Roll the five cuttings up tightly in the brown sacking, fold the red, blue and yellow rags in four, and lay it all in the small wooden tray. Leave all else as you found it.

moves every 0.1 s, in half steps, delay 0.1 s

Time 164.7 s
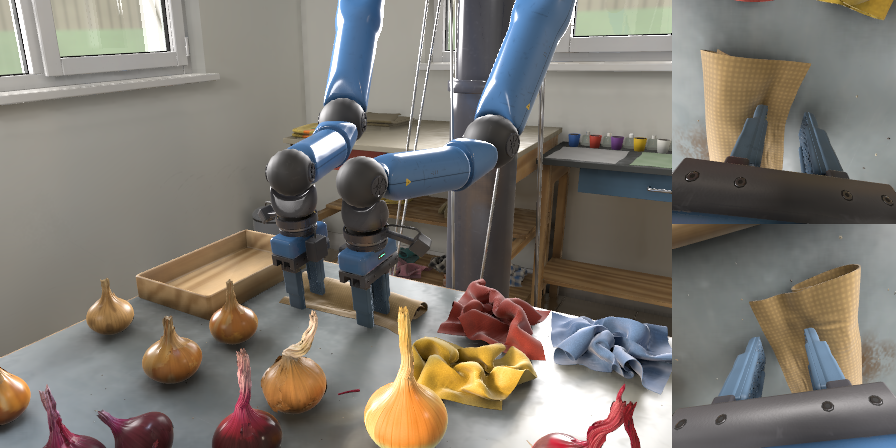C518 R484609481507599509560489579044e502542552 L512609462507599509440512421036e568547509

R503498505502500496500 L504500507504500495500
R503500505504500495493 L504500507504500495492
R503500505 L505500508507500496500
R503500505503500498493 L505500508507500496492
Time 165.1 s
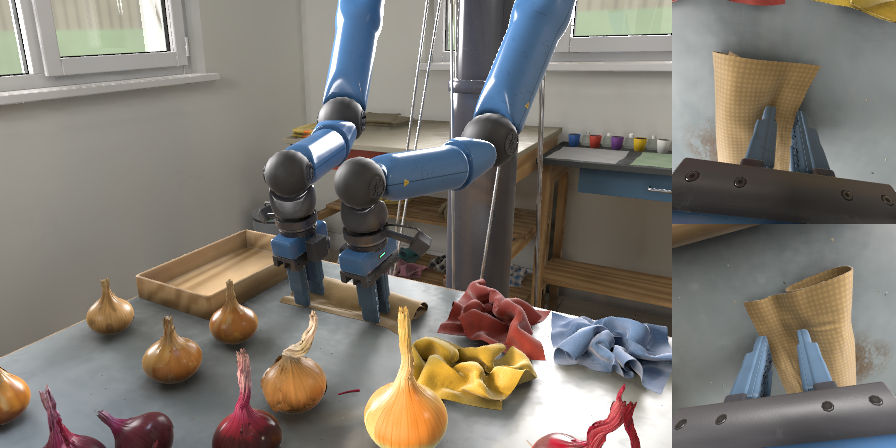C518 R485609483509599512559485579030e502542552 L513609464511599513441517421020e567547508

R505500504503500498500 L505500508505500497500
R504502502502502499497 L503502505
R501506502 L503506501
R501508502 L502508499
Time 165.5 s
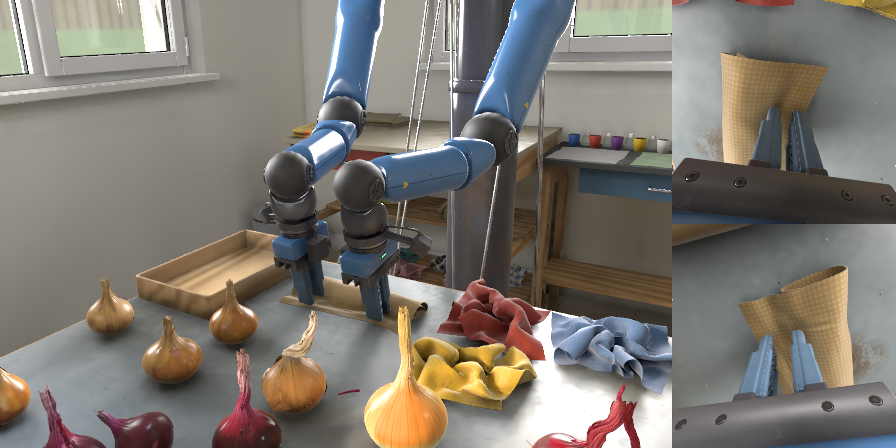C518 R486610483510599513560483578020e502541551 L514610465512598517441521422012e567546508

R501506502 L500508500
R501508502 L501508502
R501510502 L501510502
R501510502
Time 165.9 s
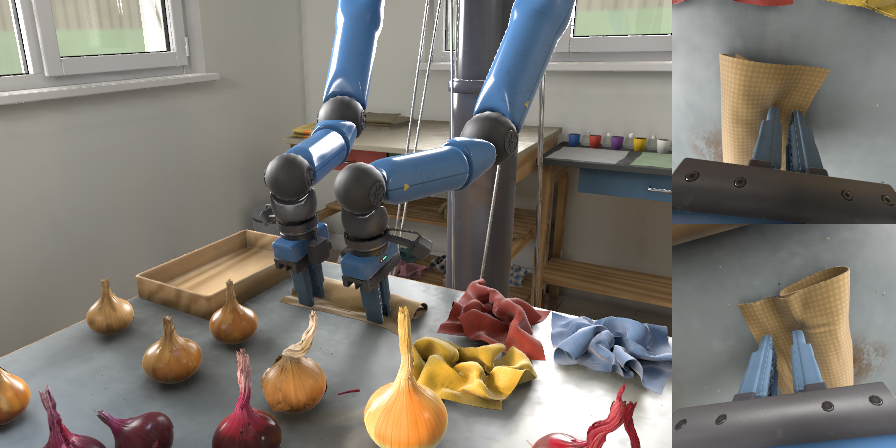C518 R486610483510599513560484578020e502541551 L514611465512598516441520422012e567546508

hold
hold
R501510502502498499503 L502510503500500500505
R502510503502498499505 L503510505500500500509
L504510507500500500500
